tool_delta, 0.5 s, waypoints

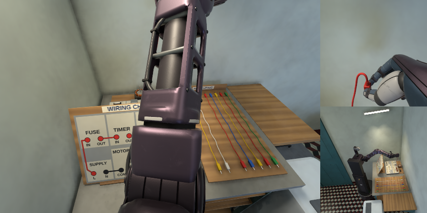R 41 121 677, -72 67 21, 5 -25 97, 2, tips 14 29 104, 15 48 106, 6 38 53, -9 36 47, -18 35 43. Base. Head -80 42. Camera 604, 0 67 74, 100 0 0

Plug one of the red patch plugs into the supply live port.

R500500500500500500498t502514495i501486495r500500500l500500500 B500500501 E503500
